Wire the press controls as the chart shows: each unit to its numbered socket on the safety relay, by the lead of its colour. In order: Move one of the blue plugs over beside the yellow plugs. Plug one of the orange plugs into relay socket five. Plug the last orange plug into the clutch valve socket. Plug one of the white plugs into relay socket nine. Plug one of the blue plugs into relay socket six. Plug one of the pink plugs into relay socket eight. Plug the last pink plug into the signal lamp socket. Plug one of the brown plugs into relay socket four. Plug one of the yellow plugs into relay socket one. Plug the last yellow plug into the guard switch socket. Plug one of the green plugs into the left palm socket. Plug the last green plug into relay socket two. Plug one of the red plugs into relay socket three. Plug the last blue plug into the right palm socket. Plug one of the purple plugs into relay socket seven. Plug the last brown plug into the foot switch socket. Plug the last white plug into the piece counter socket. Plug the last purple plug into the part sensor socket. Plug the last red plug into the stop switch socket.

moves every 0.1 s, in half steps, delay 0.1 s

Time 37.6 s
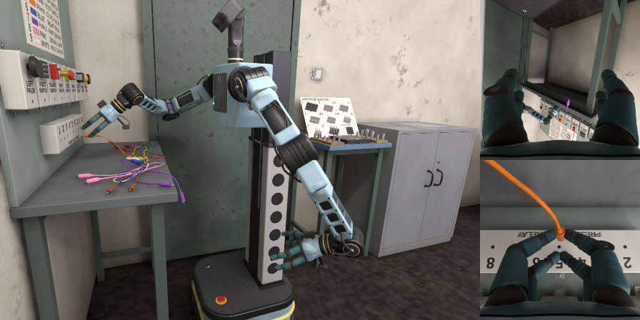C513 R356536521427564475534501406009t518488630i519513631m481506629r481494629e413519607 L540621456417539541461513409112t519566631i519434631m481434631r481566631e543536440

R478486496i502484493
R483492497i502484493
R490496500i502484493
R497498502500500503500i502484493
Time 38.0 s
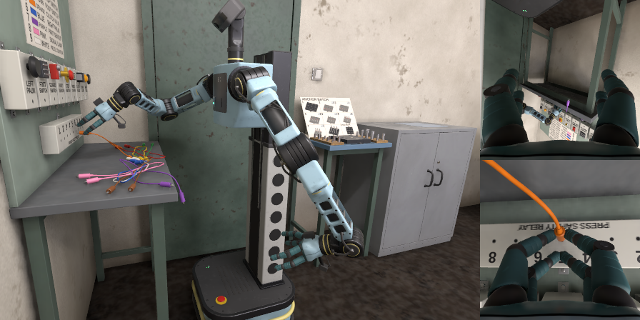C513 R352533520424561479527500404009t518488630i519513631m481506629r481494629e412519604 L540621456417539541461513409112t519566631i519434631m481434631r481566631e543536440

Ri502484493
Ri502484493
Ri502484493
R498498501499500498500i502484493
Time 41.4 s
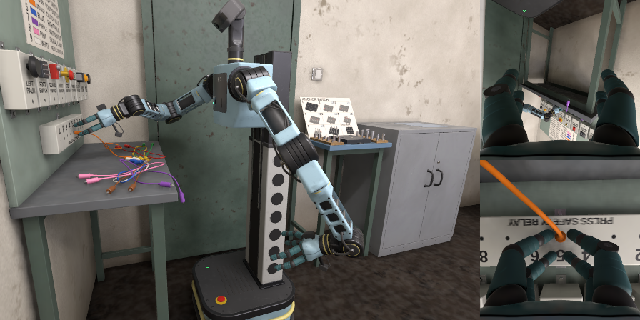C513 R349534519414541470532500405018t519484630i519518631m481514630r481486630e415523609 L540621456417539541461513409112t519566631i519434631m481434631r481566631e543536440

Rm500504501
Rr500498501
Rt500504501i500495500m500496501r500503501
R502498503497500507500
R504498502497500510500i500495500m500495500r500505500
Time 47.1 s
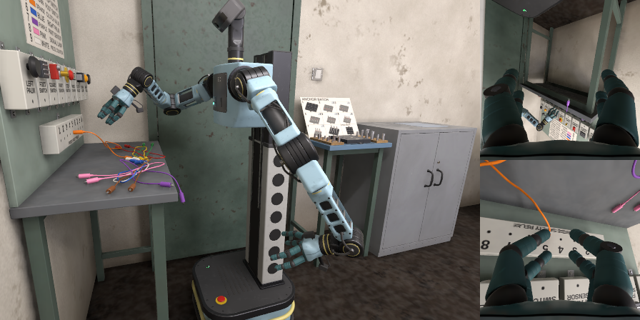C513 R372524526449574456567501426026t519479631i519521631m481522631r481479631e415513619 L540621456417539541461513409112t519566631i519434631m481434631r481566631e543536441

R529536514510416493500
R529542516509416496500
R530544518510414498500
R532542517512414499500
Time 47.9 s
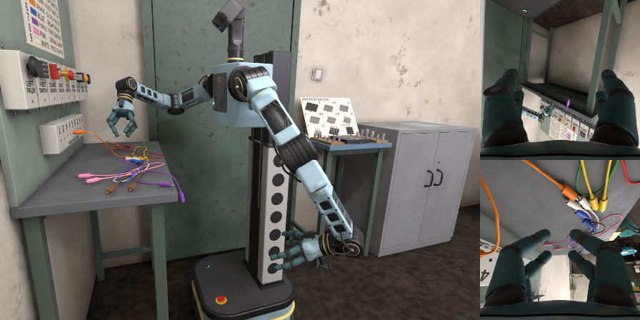C513 R384539531511583445598501521026t519479631i519521631m481521631r481479631e417514623 L540621456417539541461513409112t519566631i519434631m481434631r481566631e543536441

R516568508
hold
R504510502501498502500
hold
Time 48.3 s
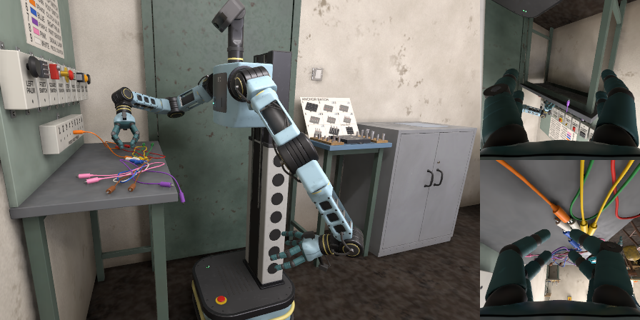C513 R388551532522584451592500540026t519479631i519521631m481521631r481479631e418517621 L540621456417539541461513409112t519566631i519434631m481434631r481566631e543536441

hold
hold
hold
R502510503488500494500
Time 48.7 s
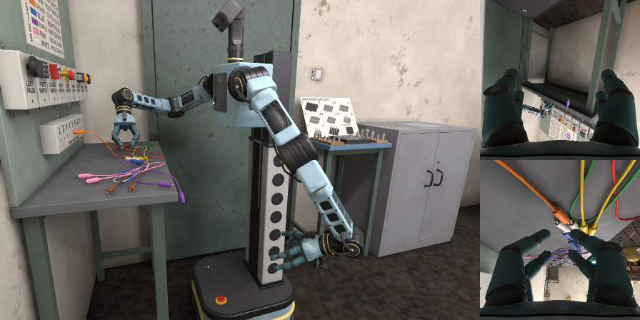C513 R388551532521585451591500540026t519479631i519521631m481521631r481479631e418517621 L540621456417539541461513409112t519566631i519434631m481434631r481566631e543536441

R504522502475500488500
R504532502465500485500
R504534502465500485500
R504530502473500490500
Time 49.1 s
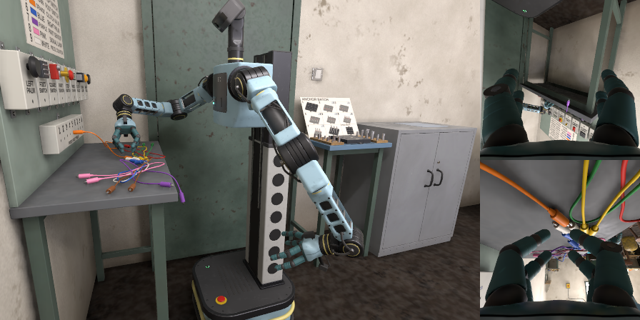C513 R388556531528573438591500541026t519479631i519521631m481521631r481479631e422521624 L540621456417539541461513409112t519566631i519434631m481434631r481566631e543536441

R503528500483500493500
R503526500
R503524500496500498500
hold
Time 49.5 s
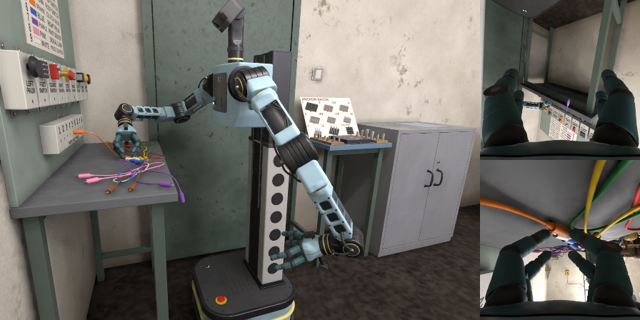C513 R389560531530567433591500541026t519479631i519521631m481521631r481479631e424524625 L540621456417539541461513409112t519566631i519434631m481434631r481566631e543536441

R501506502
hold
hold
R500500503t500509500i500496500m500494500r500505500
R500498503t500504500
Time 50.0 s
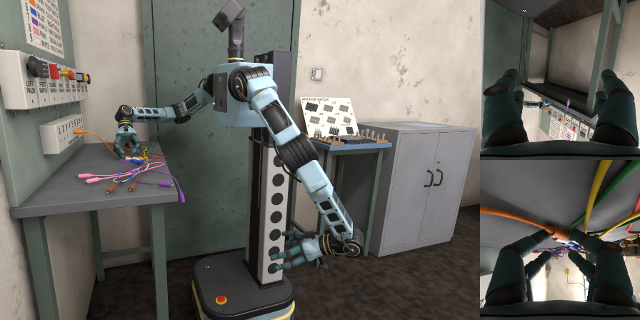C513 R389561531530567432591500541026t519479631i519521631m481521631r481479631e424525625 L540621456417539541461513409112t519566631i519434631m481434631r481566631e543536441

Rt500504500
R498500501t500504500i500495500m500495500r500505500
R498506501i500495500r500504500
R500512503i500495500r500504500
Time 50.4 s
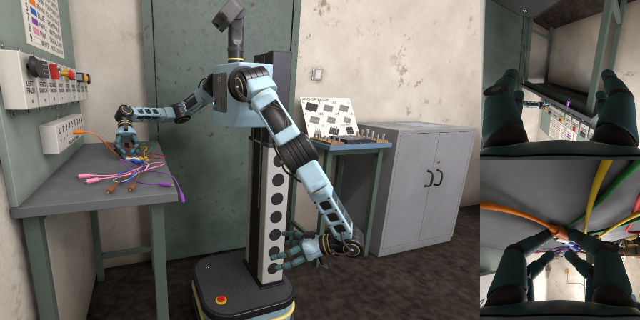C513 R388560532530567432591500541017t519486631i519518631m481513631r481485631e424525624 L540621456417539541461513409112t519566631i519434631m481434631r481566631e543536441

R501512502t500509496i500484494m500485493r500514494
Rt500519491i500470486m500472485r500527486
Rt500522489i500466481m500469481r500530482
R496510501t500517491i500469483m500478486r500522487
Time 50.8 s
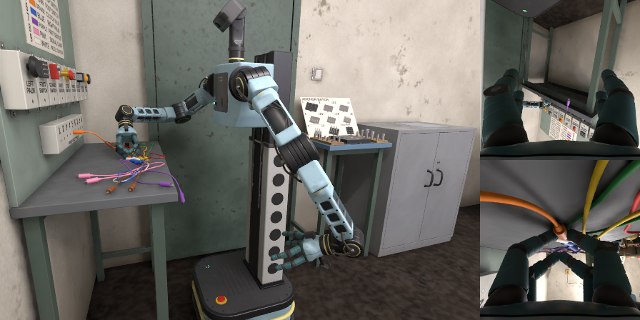C513 R389561532531567432591499541010t518491629i519516631m481504628r481494628e424525624 L540621456417539541461512409112t519566631i519434631m481434631r481566631e543536441

R496498501t500514493i500471485m500480488r500519489
R496484501500502503500t500512494i500473487m500482490r500517490
R490474507498510501500t500511495i500474488m500484491r500516491
R488472514498520501500t500508496i500479491m500488493r500512494
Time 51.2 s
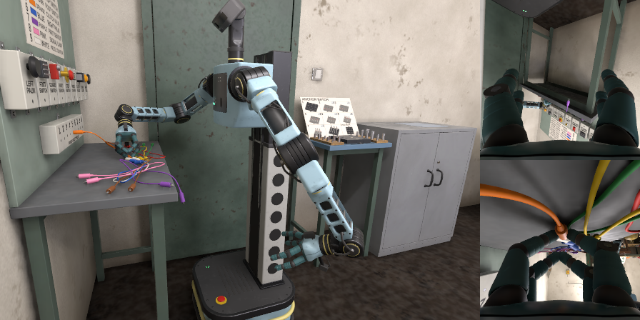C513 R388559532530567432592500540009t518491629i519516631m481504628r481494628e424524625 L540621456417539541461513409112t519566631i519434631m481434631r481566631e543536441

R484480519498526501500t500504499i500486495m500494498r500505498
R482490520500528500500t500503500i500489497m500497499r500502500
R479496519500528500500r500503499
R480500517500528500500i500490497r500503499e512484528
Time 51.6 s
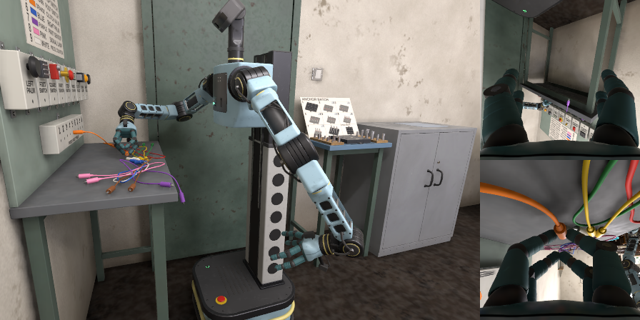C513 R385556534519567428597500525010t518489630i519515631m481505629r481493629e426522629 L540621456417539541461513409112t519566631i519434631m481434631r481566631e543536441

R480500517500528500500t500504498i500492497m500497499r500502499
R481498518500528500500t500503499i500494498m500499500r500501500
R481498518498528501500t500502499i500495498m500501500r500499500
R481498518498528501500i500496498
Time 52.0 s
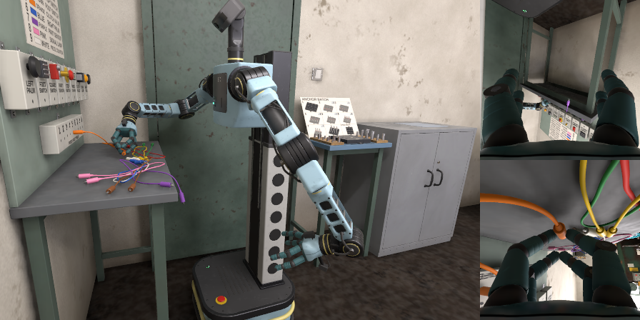C513 R381556537506567426600500508011t518489631i519515631m481506629r481492629e428520634 L540621456417539541461513409112t519566631i519434631m481434631r481566631e543536440

R481500518498528501500
R481500518500528500500t500503499i500496499
R481498518500528500500i500495499m500499500
R480500517500526500500t500504498i500494498m500498499r500501499
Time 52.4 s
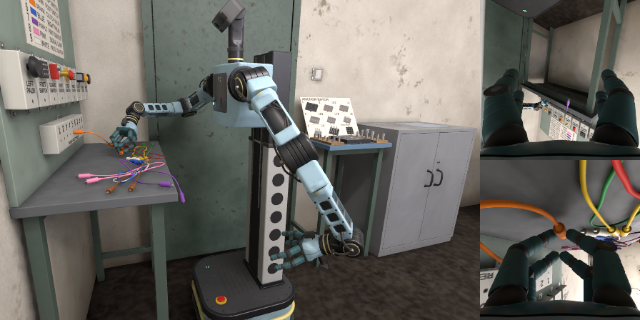C513 R377556540493567426600500490011t518488631i519516631m481507629r481491629e431518638 L540621456417539541461513409112t519566631i519434631m481434631r481566631e543536440

R480506517500528500500i500493498r500502499
R482512515500526500500r500502500
R488520511500518500500t500504499m500498500r500502500
R495524506i500492497m500497499r500503499
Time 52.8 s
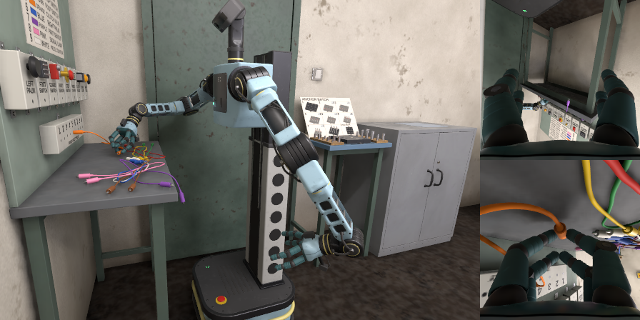C513 R373558543481567428597500474011t518489630i519516631m481506629r481492629e433516640 L540621456417539541461513409112t519566631i519434631m481434631r481566631e543536441

R500520503t500505499
Rt500504498
Ri500493498m500498500r500501500
Rr500502500
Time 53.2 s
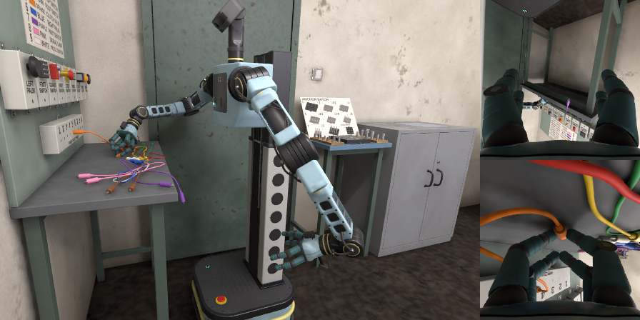C513 R372560544479567429596500472010t518489630i519516631m481506629r481492629e433517641 L540621456417539541461512409112t519566631i519434631m481434631r481566631e543536441

Ri500492498m500497499r500503499
Ri500493498
Rt500501499i500497499m500499499r500501499
Rt500499500i500501500m500501500r500499500
Rt500497500i500503500m500504500r500496500
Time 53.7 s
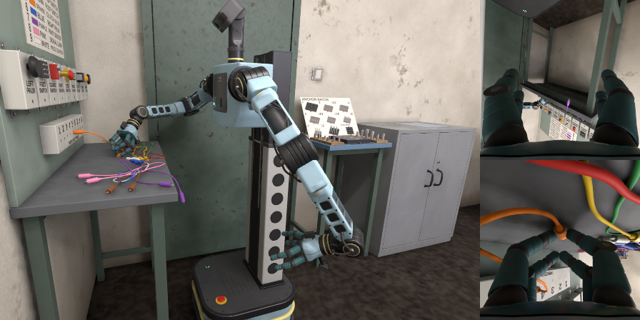C513 R372560544479567429596500472011t518489630i519516631m481506629r481492629e433517641 L540621456417539541461513409112t519566631i519434631m481434631r481566631e543536441

Rt500495500i500505500m500506500r500494500
Rt500491501i500508500m500512501r500490501
Ri500509500m500511501r500491501
Ri500509500m500509501r500493501
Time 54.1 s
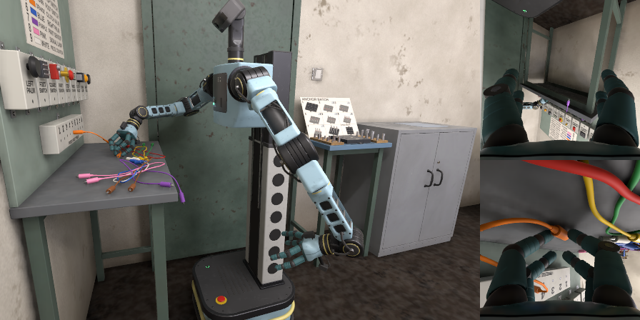C513 R372561544479567429596500472021t518482630i519519631m481513630r481485630e433517641 L540621456417539541461513409112t519566631i519434631m481434631r481566631e543536441

Ri500508500m500505501
hold
R501496502502500499500
R502476503512500496500m500501500
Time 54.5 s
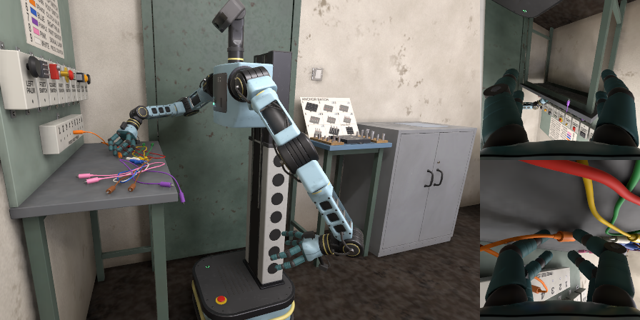C513 R372561544480567429596500472031t518479631i519526630m481520631r481480631e433517641 L540621456417539541461513409112t519566631i519434631m481434631r481566631e543536441

R503452508524500493500i500500501r500499500
R504436512533500491500i500494500
R504436512535500490500
R501454509525500494500
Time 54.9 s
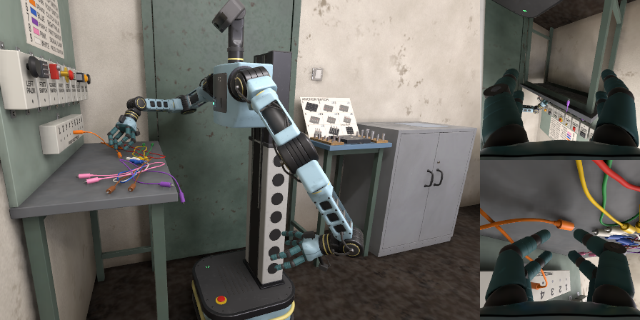C513 R373553545483578439596500472030t518479631i519525631m481521631r481479631e430514639 L540621456417539541461513409112t519566631i519434631m481434631r481566631e543536441

R501476504i500497500
R501492502504500499500
hold
hold
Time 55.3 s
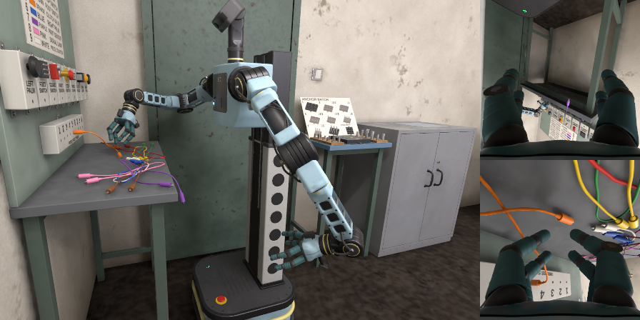C513 R373549546484583446596500472026t518479631i519521631m481521631r481479631e427513637 L540621456417539541461513409112t519566631i519434631m481434631r481566631e543536441

hold
R502502499502478499500
R500504497504454499500
R499506496504438499500
R500506493504432499500
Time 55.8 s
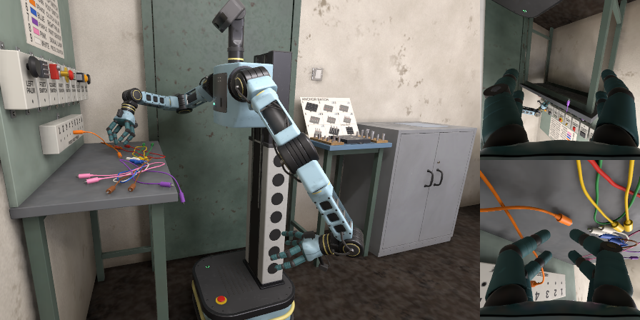C513 R373549546491583446599500484026t518479631i519521631m481521631r481479631e425513635 L540621456417539541461512409112t519566631i519434631m481434631r481566631e543536441

R501506492504432499500
R501506492503436500500
R501502494503456500500
hold
